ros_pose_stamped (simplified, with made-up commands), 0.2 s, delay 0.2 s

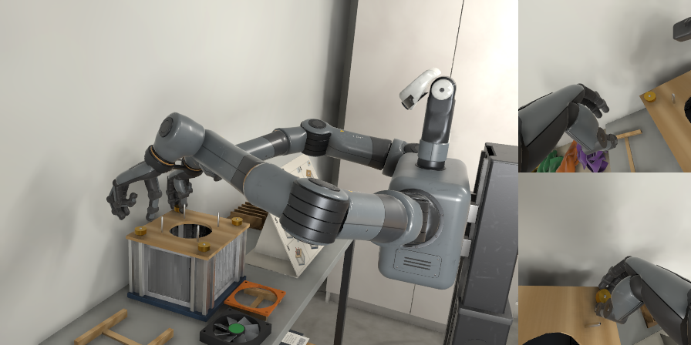R 693 41 194, -1 -1 -100, 79 -62 0, 25, tips 15 25 123, 25 66 125, 6 67 125, -13 42 58. L 639 323 283, 0 -1 -100, -99 -13 0, 44, tips 17 -17 123, 26 -77 124, 6 -77 125, -13 -40 67. Base. Camera 61 1182 697, 32 -90 -29, -94 -35 6
right_pose: {position: {x: 0.6931, y: 0.0406, z: 0.1940}, orientation: {x: 0.899, y: 0.437, z: -0.005, w: 0.001}}
right_gripper: {position: 0.0250}
right_thumb: {thumb_x: 0.0151, thumb_y: 0.0253, thumb_z: 0.1230}
right_index: {index_x: 0.0253, index_y: 0.0665, index_z: 0.1247}
right_middle: {middle_x: 0.0056, middle_y: 0.0671, middle_z: 0.1245}
right_ring: {ring_x: -0.0134, ring_y: 0.0417, ring_z: 0.0576}
left_pose: {position: {x: 0.6394, y: 0.3233, z: 0.2826}, orientation: {x: 0.753, y: -0.658, z: 0.004, w: 0.001}}
left_gripper: {position: 0.0440}
left_thumb: {thumb_x: 0.0167, thumb_y: -0.0167, thumb_z: 0.1233}
left_index: {index_x: 0.0263, index_y: -0.0772, index_z: 0.1244}
left_middle: {middle_x: 0.0056, middle_y: -0.0771, middle_z: 0.1247}
left_ring: {ring_x: -0.0131, ring_y: -0.0401, ring_z: 0.0665}
base: {forward: 0.0000, left: 0.0000, turn_left: 0.000}

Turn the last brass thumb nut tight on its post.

right_pose: {position: {x: 0.6909, y: 0.0396, z: 0.1971}, orientation: {x: 0.663, y: 0.748, z: -0.003, w: 0.001}}
right_gripper: {position: 0.0311}
right_thumb: {thumb_x: 0.0151, thumb_y: 0.0217, thumb_z: 0.1229}
right_index: {index_x: 0.0253, index_y: 0.0689, index_z: 0.1246}
right_middle: {middle_x: 0.0056, middle_y: 0.0701, middle_z: 0.1241}
right_ring: {ring_x: -0.0133, ring_y: 0.0420, ring_z: 0.0572}
left_pose: {position: {x: 0.6395, y: 0.3215, z: 0.2827}, orientation: {x: 0.753, y: -0.658, z: 0.003, w: 0.000}}
left_thumb: {thumb_x: 0.0168, thumb_y: -0.0169, thumb_z: 0.1233}
left_index: {index_x: 0.0258, index_y: -0.0773, index_z: 0.1244}
left_middle: {middle_x: 0.0056, middle_y: -0.0766, middle_z: 0.1247}
left_ring: {ring_x: -0.0133, ring_y: -0.0402, ring_z: 0.0661}
